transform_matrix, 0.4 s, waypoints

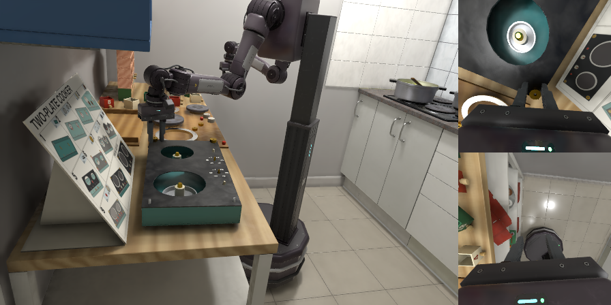R 464 -277 101, 0 0 -100, -62 -78 0, 46. L 206 682 78, 0 0 -100, 49 87 0, 27. Base. Camera -478 1483 496, 41 -82 -40, -87 -48 10
right matrix: 0.784 -0.621 -0.002 0.464 -0.621 -0.784 -0.002 -0.277 0.000 0.003 -1.000 0.101; gripper: 0.046
left matrix: -0.871 0.492 0.003 0.206 0.492 0.871 -0.002 0.682 -0.004 0.000 -1.000 0.078; gripper: 0.027
base: 0.000 0.000 0.000

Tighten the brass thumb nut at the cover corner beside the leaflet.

right matrix: 0.784 -0.621 -0.003 0.466 -0.621 -0.784 0.001 -0.279 -0.003 0.002 -1.000 0.099
left matrix: -0.869 0.495 -0.002 0.228 0.495 0.869 -0.003 0.674 0.000 -0.003 -1.000 0.079
base: 0.000 0.000 -0.001
